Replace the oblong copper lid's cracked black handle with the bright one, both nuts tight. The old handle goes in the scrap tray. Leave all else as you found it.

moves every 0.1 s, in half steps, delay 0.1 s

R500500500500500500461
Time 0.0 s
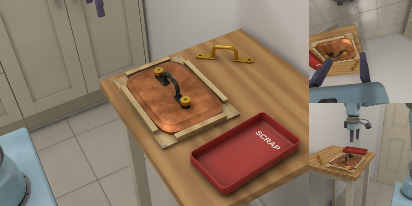C542 R449622483500600500455500589072e402563417

R504502498500516500500
R512506494500542500500
R522512490500568500500
R530518486500590500500
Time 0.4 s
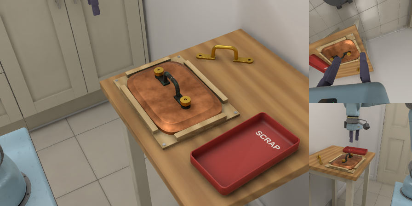C542 R450623482500600500475500597042e402563417

R540524480500600500500
R552528476500602500500
R562534470500604500500
R568538468500604500500
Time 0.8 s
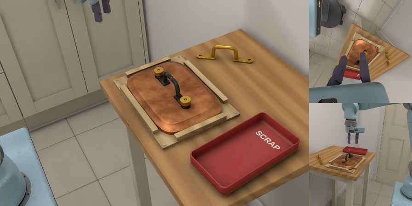C542 R460628478500600500548500588033e405563419

R570538466500602500500
R572540466500602500500
R572542464500602498500
R572544464500604498500
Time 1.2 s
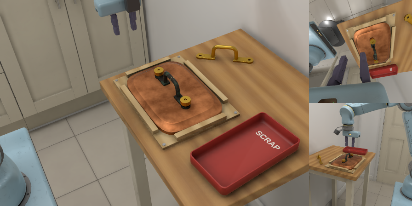C542 R476637470500600500596500529033e413566421

R564546470500604500500
R550550476500602500500
R534550484500602498500
R520546490500602498500
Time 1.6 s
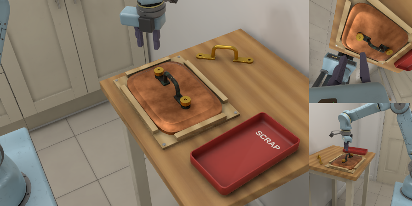C542 R488647464500600500588500453033e421570426

R510536494500592500500
R504526496500576500500e506506512
R500516500500548498500
R500506500500520498500
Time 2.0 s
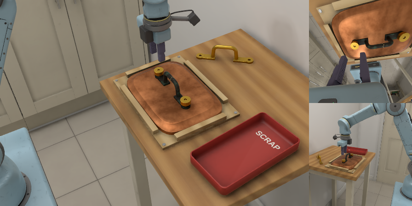C542 R491655463500600500543500410033e423572431

hold
hold
R500502500500502500500
R498510500500514500500
